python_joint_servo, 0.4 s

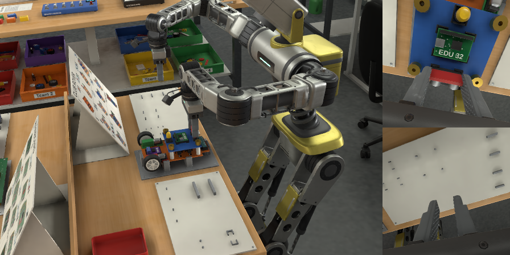R joints 125 74 -118 114 -79 92 49, 377 -342 151, 0 0 -100, -19 -98 0, 23. L joints 96 15 -94 105 -85 86 84, 362 -7 101, 0 0 -100, -10 -99 0, 45. Torso joints 400. Base. Camera 769 1292 948, -25 -81 -53, -95 32 -5
right.servo_j([2.176, 1.286, -2.056, 1.985, -1.387, 1.597, 0.847])
right.gripper.move(0.023)
left.servo_j([1.676, 0.258, -1.644, 1.832, -1.485, 1.503, 1.463])
left.gripper.move(0.045)
torso.move(0.400)
base.move(0.000, 0.000, 0.000)

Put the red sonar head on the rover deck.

right.servo_j([2.178, 1.285, -2.055, 1.983, -1.385, 1.600, 0.847])
left.servo_j([1.671, 0.259, -1.649, 1.838, -1.490, 1.498, 1.468])
left.gripper.move(0.035)
base.move(0.000, 0.000, -0.001)
